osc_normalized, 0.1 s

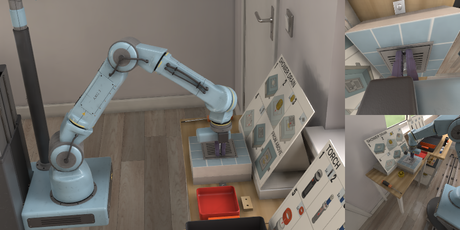R 579 -91 89, 0 0 -100, -100 -6 0, 7. Base. Camera 403 -1583 1078, 1 87 -49, 100 -5 -5

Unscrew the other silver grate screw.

[-0.002, 0.005, 0.000, 0.001, 0.000, 0.342, 1.00, 0.000, 0.000, 0.000]
